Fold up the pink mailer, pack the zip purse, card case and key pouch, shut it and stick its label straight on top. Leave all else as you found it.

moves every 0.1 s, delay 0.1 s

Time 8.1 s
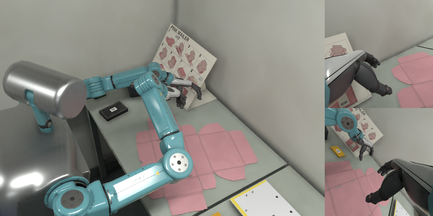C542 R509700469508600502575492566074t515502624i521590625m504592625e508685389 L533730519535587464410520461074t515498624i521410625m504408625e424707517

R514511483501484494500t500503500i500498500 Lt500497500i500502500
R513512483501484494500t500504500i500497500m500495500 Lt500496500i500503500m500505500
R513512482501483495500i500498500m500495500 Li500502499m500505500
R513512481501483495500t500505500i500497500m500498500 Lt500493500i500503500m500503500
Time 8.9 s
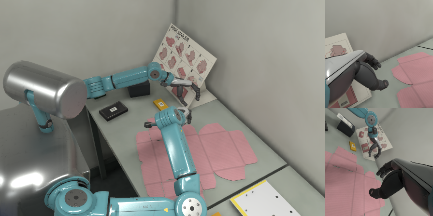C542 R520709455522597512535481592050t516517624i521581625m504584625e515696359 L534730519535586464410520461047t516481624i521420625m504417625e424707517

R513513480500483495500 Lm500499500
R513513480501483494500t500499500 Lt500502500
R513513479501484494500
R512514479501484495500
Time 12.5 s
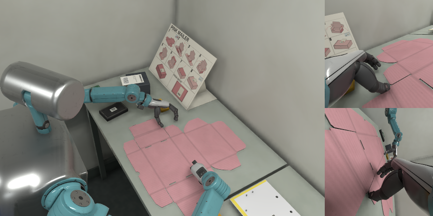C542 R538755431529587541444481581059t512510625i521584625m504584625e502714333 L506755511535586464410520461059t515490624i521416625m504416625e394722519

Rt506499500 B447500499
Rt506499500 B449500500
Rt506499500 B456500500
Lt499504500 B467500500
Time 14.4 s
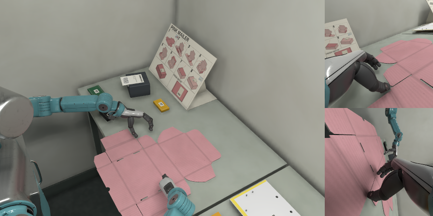C542 R509755415529587540445481581060t516509624i521584625m504584625e474714318 L478755495535587464410520461059t515489624i521416625m504416625e367722504

Re493490506 Le501488492
Re493490506 Lt500501500e501488492
R500501500t500498500e493490507 Le501487492
Re493490506 L500501500t500502500e501488493
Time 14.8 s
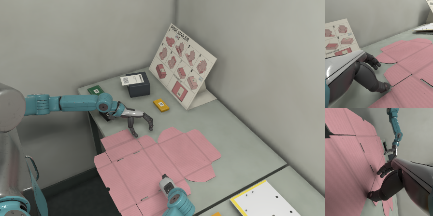C542 R509755415529587540445481581060t515509624i521584625m504584625e471710320 L478755496535587464410520461058t515489624i521416625m504416625e367717501

Re495491505 Lt499502500e502490494
R500500500t500499501 L500500500t499503500
hold
hold
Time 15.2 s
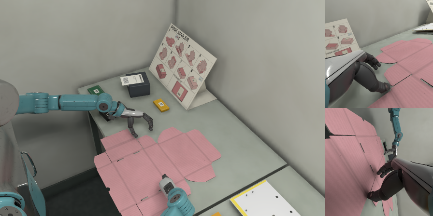C542 R509755415529587540445481581061t515508624i521584625m504584625e469707322 L478755496535587464410520461059t515489624i521416625m504416625e367712499

Rt501500500 Lt499503500
hold
Lt499503500
R501500500 Lt499503500
R503496493 L501496502t499503500
R504492485 L502491504t499503500
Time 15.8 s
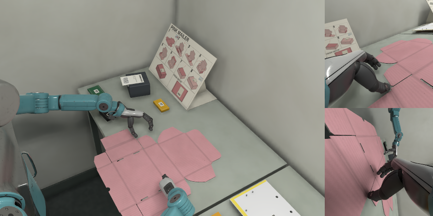C542 R509755415529587540445481581060t515509625i521584625m504584625e469707322 L478755496535587464410520461060t515491624i521416625m504416625e367713499

R505487477t501500500 L503484506t500501500
R502485474501500499500t500501500 L503481507498500500500t500499500
R487490483502500495500 L504484510493499499500t501498500
R470496497503501492500 L505490514489497498500
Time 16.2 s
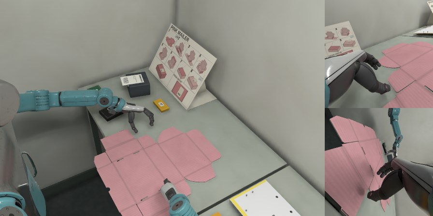C542 R511750406530586541445481581060t515509625i521584625m504584625e469704314 L479749498535586463410520461062t515493624i521416625m504416625e368710500

R457499506503501490500 L505494515485497497500
R452500510504501489500 L506495515483497497500
R449502512505501488500 L506497515483496497500
R449502513505501488500 L506498515484496497500
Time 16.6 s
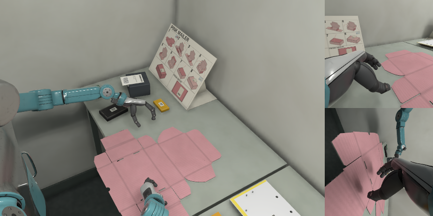C542 R492749408545578544444486581060t515509625i521584625m504584625e464705303 L482745504540574446413512453060t515491624i521416625m504416625e372710499

R448501513505501488500 L506498515484496497500
R449500513505501488500 L506498515483496497500e520495492
R452501512505501488500 L506498514484496497500e522492492
R456503511505501489500 L505498512485497497500
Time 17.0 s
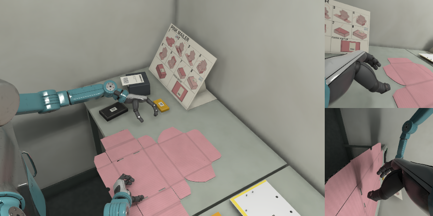C542 R471749415558566548443491581060t515509625i521584625m504584625e455714301 L485743510546557432416503446060t515491624i521416625m504416625e379709496

R468509508504501492500 L505500506489498498500
R481514506502501495500 L506501500494498499500
R491519504 L506503496
R495521503500500499500 L506503494
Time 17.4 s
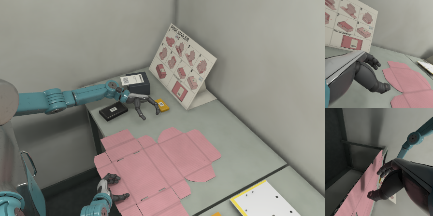C542 R459753418565557550443493582060t515509625i521584625m504584625e441726304 L487743511549545426417497444060t515491624i521416625m504416625e386706493

R497521503 L506503493
R497519503 L508504489
R498514502 L513509480
R500507501t503501500 L518512471
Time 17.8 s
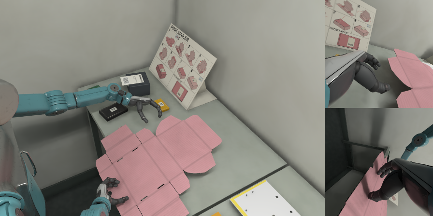C542 R457761420565557550443494582060t513509625i521584625m504584625e437729305 L490745507549546426418497443060t515491624i521416625m504416625e388707491

L520514467
R500501500t503501500 L520514466
L519512467
Rt503500500 L518510470
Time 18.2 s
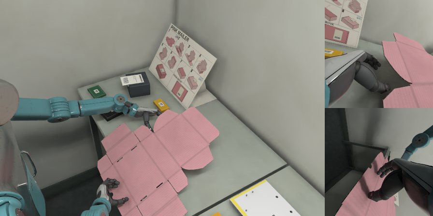C542 R457762420565557550443494582060t514509624i521584625m504584625e437730305 L498750493549546426418497444060t515491624i521416625m504416625e392711485

L514507476
Rt503500500 L510505483
L505503492
L502501498
